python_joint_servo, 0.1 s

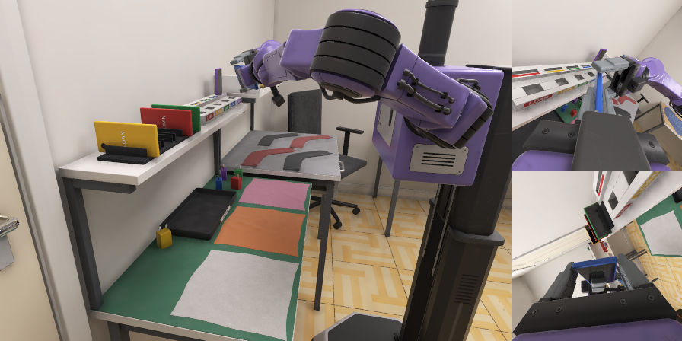R joints 115 61 76 107 145 39 37, 543 -83 1187, 30 91 -28, -28 -20 -94, 75. L joints 119 45 72 119 -139 -12 96, 520 -46 1190, 50 -85 -16, -78 -53 34, 13. Torso joints 736. Base. Camera 310 873 1254, 18 -92 -35, -98 -19 2
right.servo_j([2.008, 1.068, 1.324, 1.865, 2.537, 0.682, 0.649])
right.gripper.move(0.075)
left.servo_j([2.076, 0.791, 1.260, 2.071, -2.428, -0.204, 1.673])
left.gripper.move(0.013)
torso.move(0.736)
base.move(0.000, 0.000, 0.000)

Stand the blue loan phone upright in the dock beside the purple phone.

right.servo_j([2.008, 1.068, 1.324, 1.864, 2.537, 0.683, 0.649])
right.gripper.move(0.035)
left.servo_j([2.076, 0.792, 1.261, 2.071, -2.428, -0.205, 1.674])
left.gripper.move(0.000)
